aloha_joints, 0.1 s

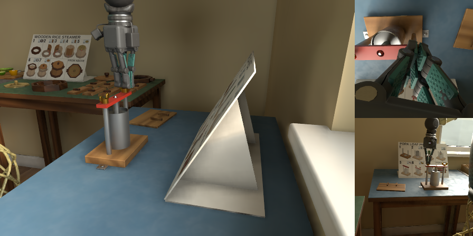R joints 107 18 65 118 -85 -66 124, 555 86 187, 0 0 -100, 48 88 0, 3. Torso joints 697. Base. Camera 739 -647 329, -5 95 -32, 100 5 0
[1.859, 0.321, 1.136, 2.061, -1.476, -1.147, 2.161, 0.03, 0.697, 0.000, 0.000, 0.000]

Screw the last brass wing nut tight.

[1.878, 0.312, 1.120, 2.062, -1.463, -1.128, 2.602, 0.00, 0.695, 0.000, 0.000, 0.000]
